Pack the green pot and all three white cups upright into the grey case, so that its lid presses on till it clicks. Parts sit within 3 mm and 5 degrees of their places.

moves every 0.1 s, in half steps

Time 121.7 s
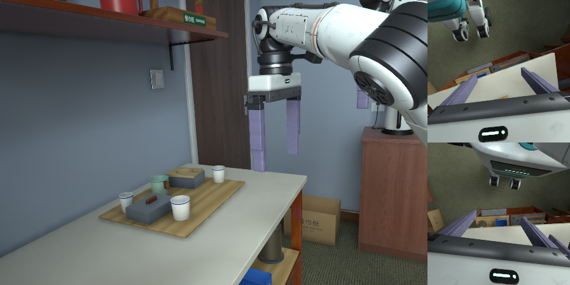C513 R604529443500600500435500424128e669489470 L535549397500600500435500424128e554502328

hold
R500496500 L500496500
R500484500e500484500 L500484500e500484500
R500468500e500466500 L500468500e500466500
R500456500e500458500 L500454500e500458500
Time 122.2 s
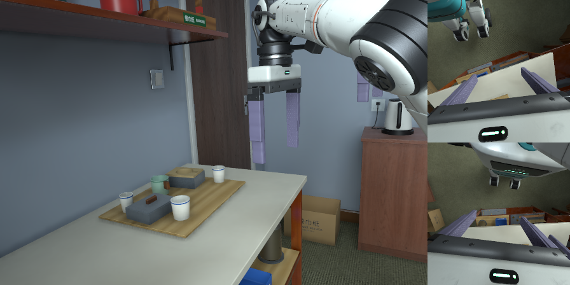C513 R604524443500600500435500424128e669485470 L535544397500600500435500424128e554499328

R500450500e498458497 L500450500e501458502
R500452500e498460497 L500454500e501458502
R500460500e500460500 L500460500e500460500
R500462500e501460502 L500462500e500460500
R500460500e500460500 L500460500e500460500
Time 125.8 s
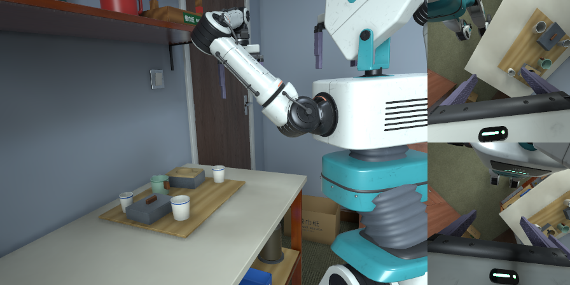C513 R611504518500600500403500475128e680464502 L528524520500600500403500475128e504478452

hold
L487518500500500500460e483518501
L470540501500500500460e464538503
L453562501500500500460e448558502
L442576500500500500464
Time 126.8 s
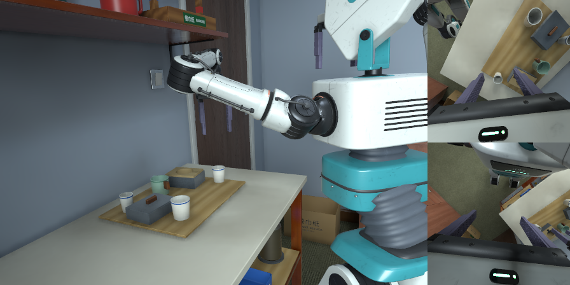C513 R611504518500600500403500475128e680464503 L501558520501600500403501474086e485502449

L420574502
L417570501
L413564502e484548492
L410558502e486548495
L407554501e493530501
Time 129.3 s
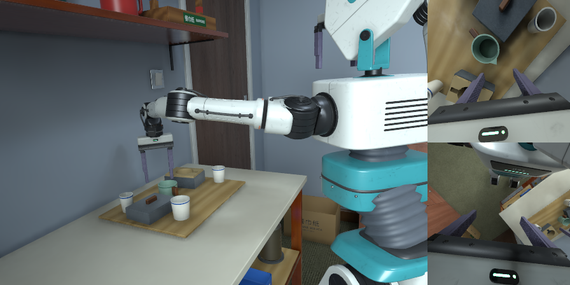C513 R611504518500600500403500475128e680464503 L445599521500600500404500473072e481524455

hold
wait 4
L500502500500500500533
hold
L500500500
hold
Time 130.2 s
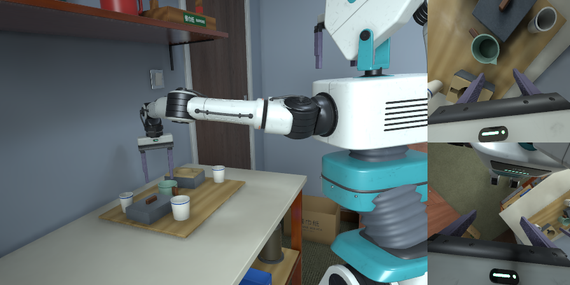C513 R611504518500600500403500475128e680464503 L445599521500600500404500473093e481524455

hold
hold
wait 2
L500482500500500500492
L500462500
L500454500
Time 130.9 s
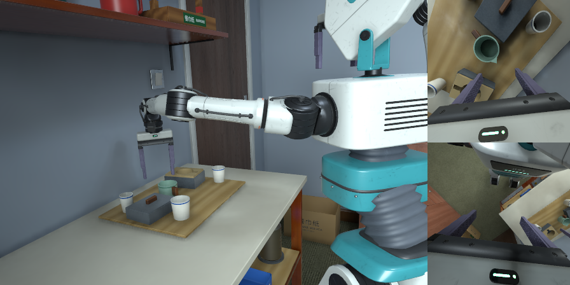C513 R611504518500600500403500475128e680464503 L445595521500600500404500473094e481522455

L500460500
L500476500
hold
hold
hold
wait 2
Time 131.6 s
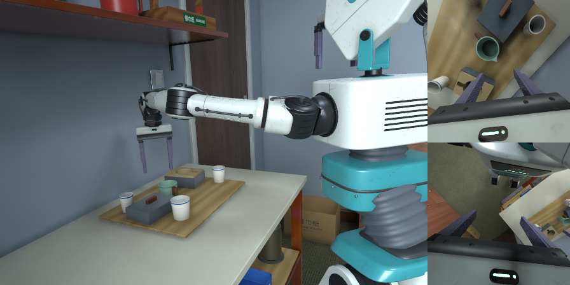C513 R611504518500600500403500475128e680464503 L445589521500600500404500473086e481521455

L510502487
L521506468
L532508447500498500500
L539512436
L535522445499498498500
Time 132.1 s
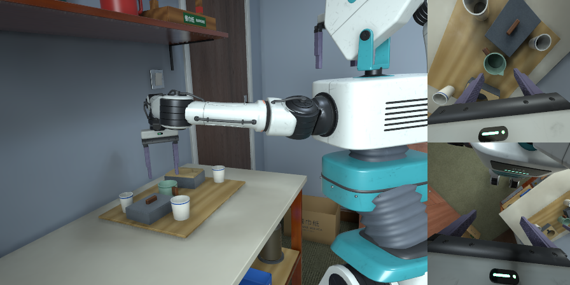C513 R611504518500600500403500475128e680464503 L451591510499600500404499472086e479525440

L526532459
L516536478
L504532492
L500518497
hold
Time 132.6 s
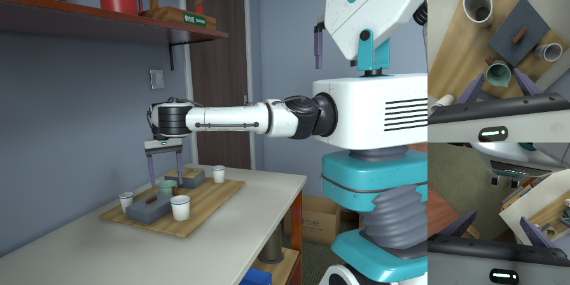C513 R611504518500600500403500475128e680464503 L455599504500600500404500472086e479529433

hold
L500500500500500500475
hold
hold
hold
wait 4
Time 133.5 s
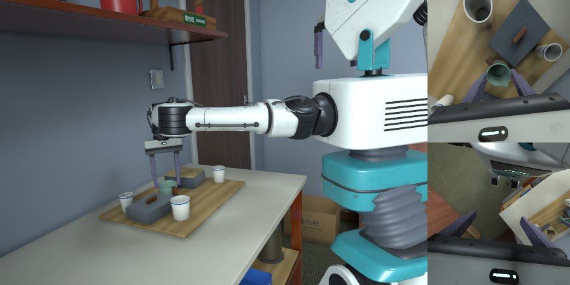C513 R611504518500600500403500475128e680464503 L455599505500600500404500472069e479529433

L501484502
L502466506500496500500
L508452529500488500500e503472523
L515446552500480500500e503462549
L520448571500476500500e506460566
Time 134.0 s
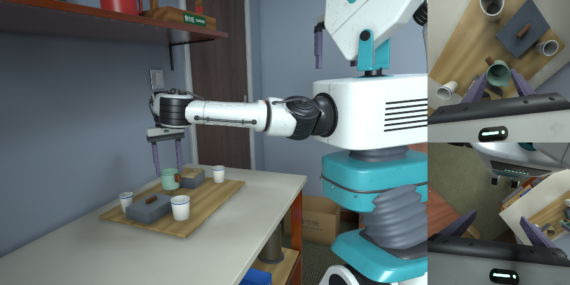C513 R611504518500600500403500475128e680464502 L457588513500600500408500461069e479524439

L526458579500474500500
L525462584500474500500
L526466586500474500500
L525474584501474502500
L523482578501476502500
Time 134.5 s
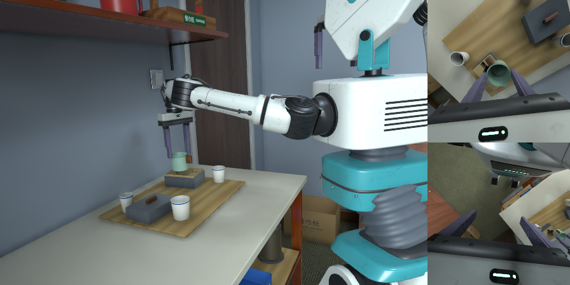C513 R611504518500600500403500475128e680464502 L465579536500600499421500439069e484515462

L518496559501480502500
L512510539501486502500
L505510519
hold
hold
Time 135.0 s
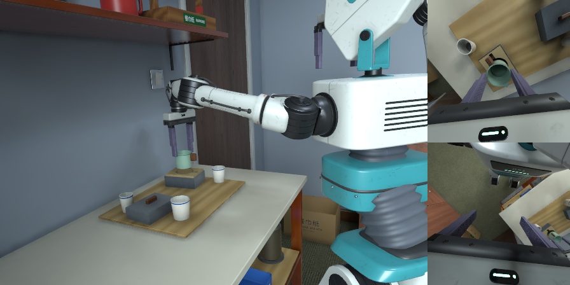C513 R611504518500600500403500475128e680464502 L467581543500600500426500433069e488515471

hold
hold
hold
L499498498
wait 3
L500512500e500498500
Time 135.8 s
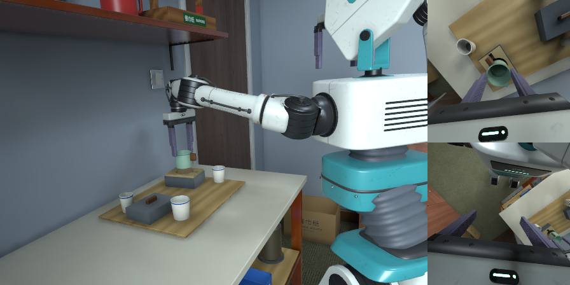C513 R611504518500600500403500475128e680464503 L467581543500600500426500433069e488515471

L499524498
L500522500
L500516500
L500514500
L502516499
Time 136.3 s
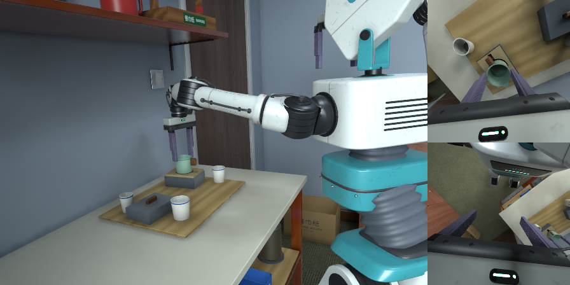C513 R611504518500600500403500475128e680464503 L466586543500600500426500433069e487517471

L502522499
L500528500
L500536500
L500538500
L500530500
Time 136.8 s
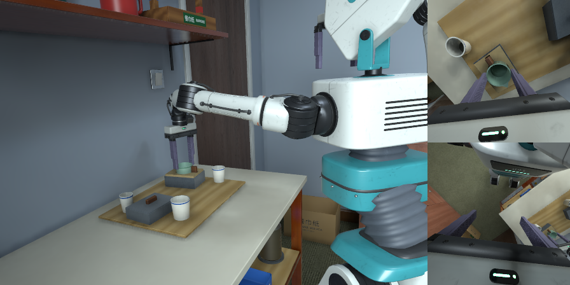C513 R611504518500600500403500475128e680464503 L467595543500600500426500433069e487520471

L500520500500500500515
L500510500
L500502500
hold
hold
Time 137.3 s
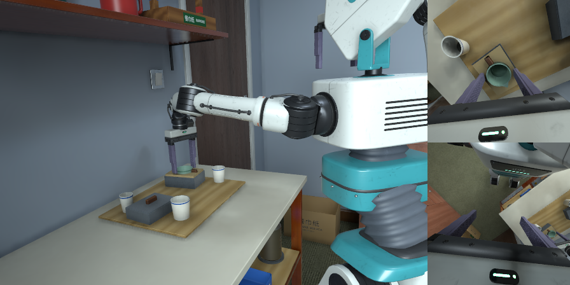C513 R611504518500600500403500475128e680464503 L467598543500600500426500433084e486521471

hold
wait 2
L499478498500500500493
L501454492500502500500e500476490
L503450462500506500500
L505458425500508500500
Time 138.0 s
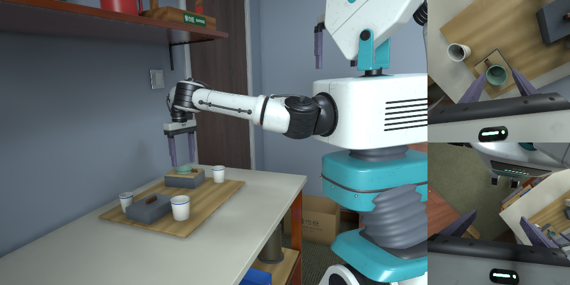C513 R611504518500600500403500475128e680464503 L467589537500600500424499435077e485518467

L505478402499510498500
L506494394499512498500
L508502393499512498500
L506504391499512498500
L506506391499510498500
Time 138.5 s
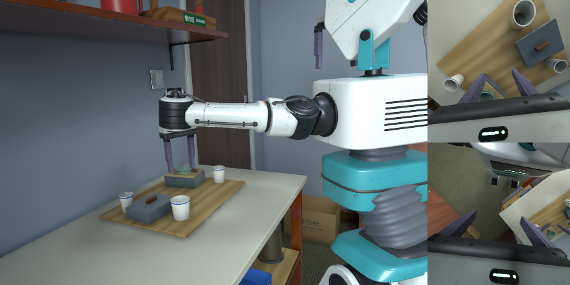C513 R611504518500600500403500475128e680464503 L469587508500600501417500444077e479525436

L506506391499510498500
L506504391497512500500
L506506391497512500500e526574416
L506506394499510498500e533566421
L507506398499510498500e538544422
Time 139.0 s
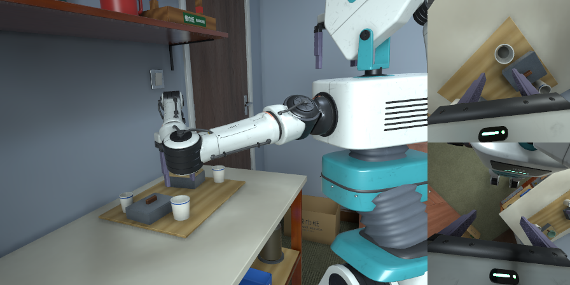C513 R611504518500600500403500475128e680464503 L471589478500600501412501452077e485544410

L504504414497508500500e533518439
L503500439497506500500e526504455
L503500468
L500502490497502500500
hold
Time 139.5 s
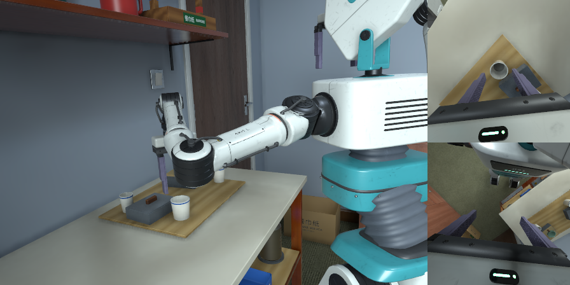C513 R611504518500600500403500475128e680464503 L471589467500600500410500456077e491547399

hold
L499518498e502492496
L499534498e506484485
L499536498e506482485
L500530500e504484489
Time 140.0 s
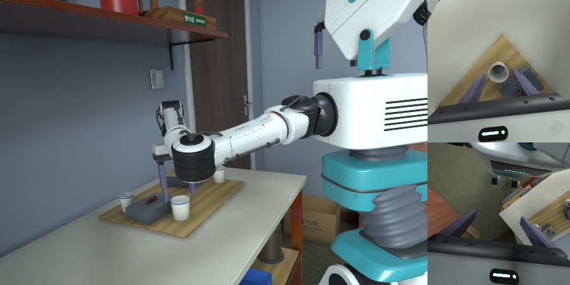C513 R611504518500600500403500475128e680464503 L471596467500600500410500456077e491544397

L500518500e502490496
hold
hold
L500500500500500500474
hold
hold
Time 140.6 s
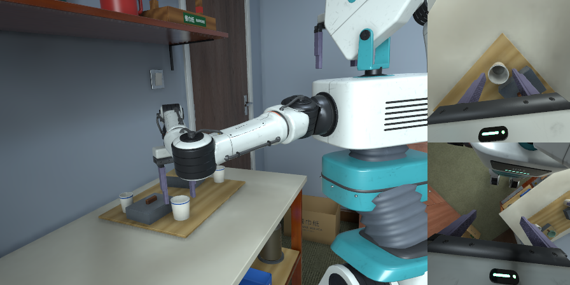C513 R611504518500600500403500475128e680464503 L471597467500600500410500456071e492543396

hold
hold
hold
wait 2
L500482500
L499462506500504500500e494486505
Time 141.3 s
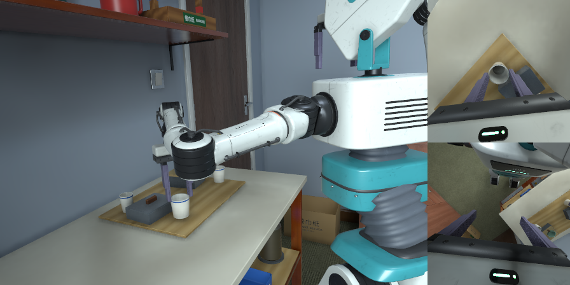C513 R611504518500600500403500475128e680464503 L471596467500600500410500456059e492543396

L500448526500512500500e479476529
L498442550500520500500
L495452572500526500500
L493466589500528500500
L494476596500528500500
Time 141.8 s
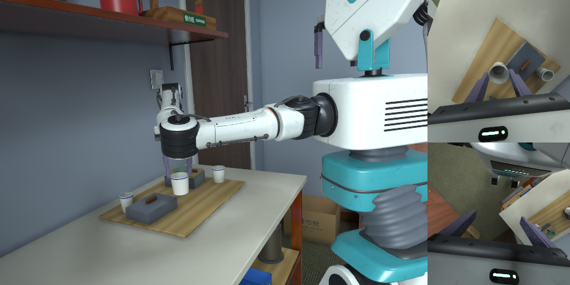C513 R611504518500600500403500475128e680464502 L470582485501600499403501478059e483536412

L496480599501528502500
L495482601501528502500
L493482599501526502500
L493482599501526502500e497466591
L493482599501528502500e503466592
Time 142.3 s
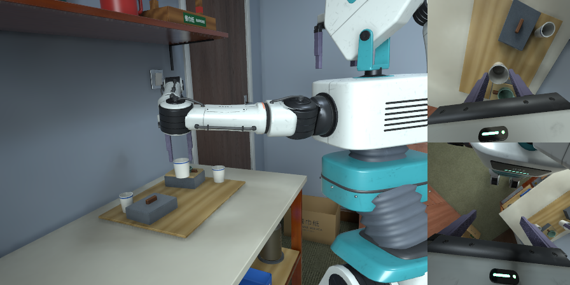C513 R611504518500600500403500475128e680464502 L468577513501600499400501504059e478528439

L493480599501528502500
L492486597501528502500
L492490597502526503500
L495496591501524502500
L494508568501520502500
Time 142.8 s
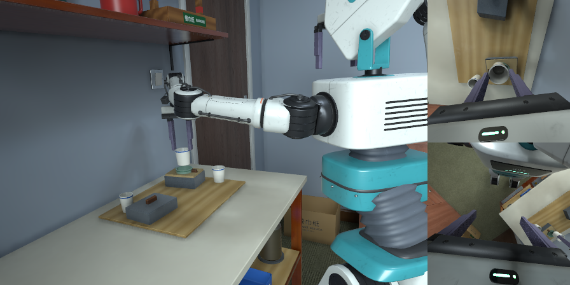C513 R611504518500600500403500475128e680464503 L467574537501600498404501527059e484522467

L495518542504514502500
L496514518504508502500
L498504504
L499500498500500500500
hold
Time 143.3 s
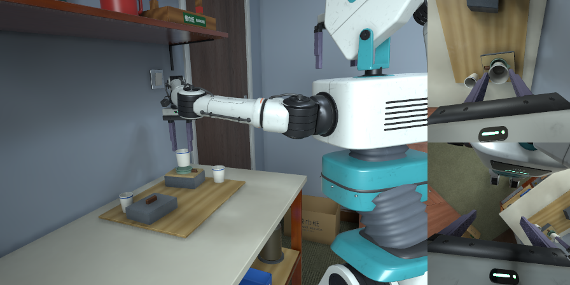C513 R611504518500600500403500475128e680464503 L467577543500600500406500534059e486523471

L500502500
L500516500
L500532500
L499546498e495512494
L497552500e496512498
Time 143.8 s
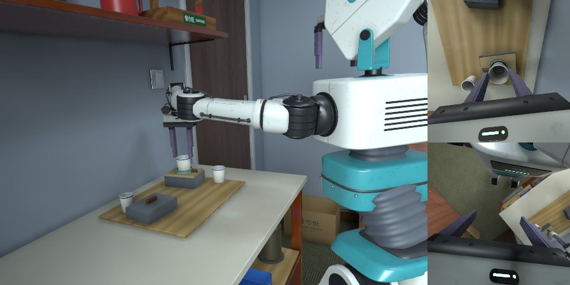C513 R611504518500600500403500475128e680464503 L466585543500600499406500534059e486525471

L500548500
L501542502
L500532500
L499522498500500500514
L500512500
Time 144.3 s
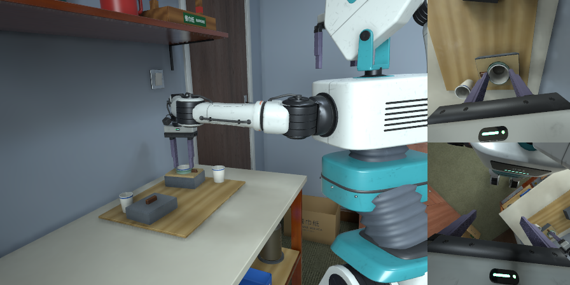C513 R611504518500600500403500475128e680464503 L466595543500600500406500534059e485529470

hold
hold
hold
hold
L500480500500500500496
L507462499
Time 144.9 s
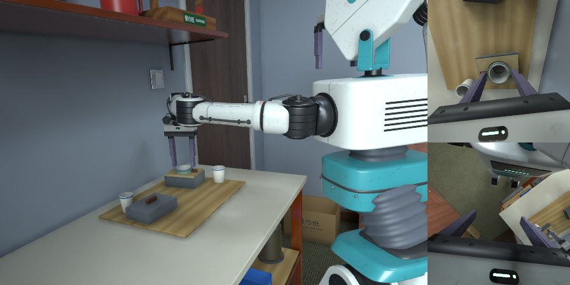C513 R611504518500600500403500475128e680464502 L467592543500600500406500534073e485529470

L537464502500504500500
L568476503500506500500
L588490502500506500500e497494492
L595500502499508498500e500496500
L594506503499508498500e503496508
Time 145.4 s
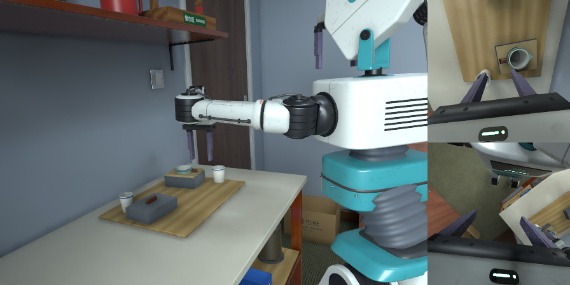C513 R611504518500600500403500475128e680464503 L488588543499600500408499540069e485526468

L588508502499506498500
L570506501500506497500
L550506502
L526502500
L507500499
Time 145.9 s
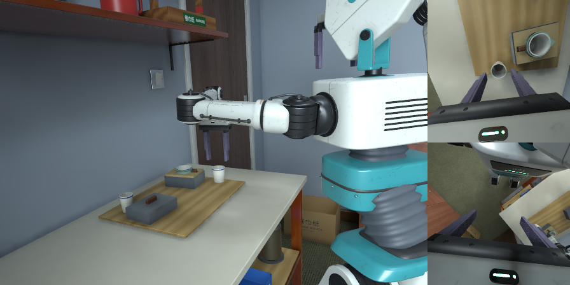C513 R611504518500600500403500475128e680464503 L502589544500600500409500542069e485527471

L500500500500502500500
hold
L500504500
L500518500
L500534500
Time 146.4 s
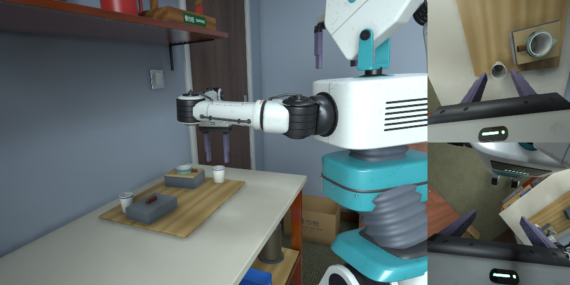C513 R611504518500600500403500475128e680464503 L502592544500600500410500543069e485527471

L500538500
L500532500
L500520500
hold
hold
L500498500500500500474
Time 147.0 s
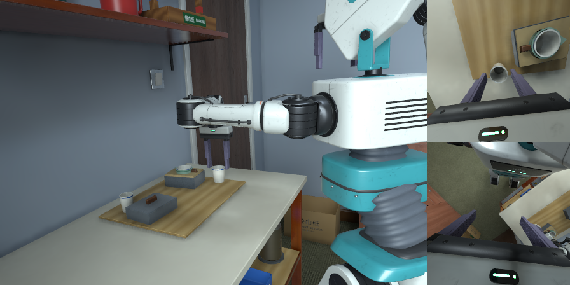C513 R611504518500600500403500475128e680464503 L502598544500600500410500543069e485530471

hold
L500500500
hold
hold
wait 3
L500484500
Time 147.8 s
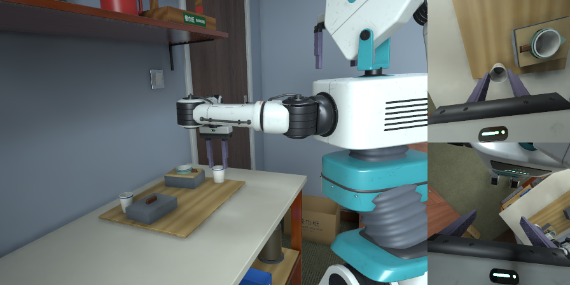C513 R611504518500600500403500475128e680464503 L502598544500600500410500543052e485530471

L497464500
L490442500e502474499
L476430498e502472499
L452432500e501476494
L429444497e499482493
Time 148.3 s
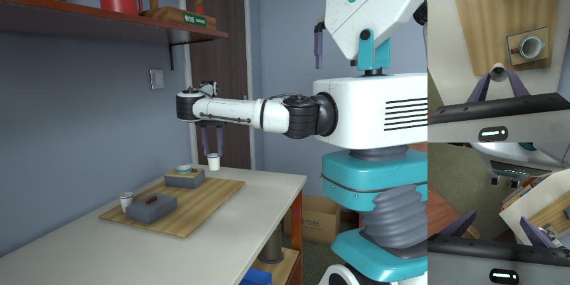C513 R611504518500600500403500475128e680464503 L496583544500600500410500543052e485524470

L416458497e500486497
L410468499e503488500
L410478499
L416488497
L436502499
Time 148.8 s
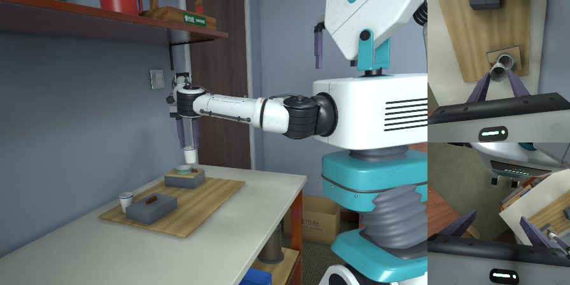C513 R611504518500600500403500475128e680464503 L472574543501600500410501543052e486522471

L460514501
L481512502
hold
L500502500
hold
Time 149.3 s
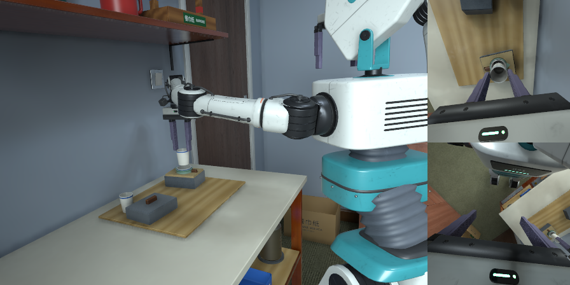C513 R611504518500600500403500475128e680464503 L467577543500600500410500543052e487522472

hold
hold
L502516499
L499534498
L499546498
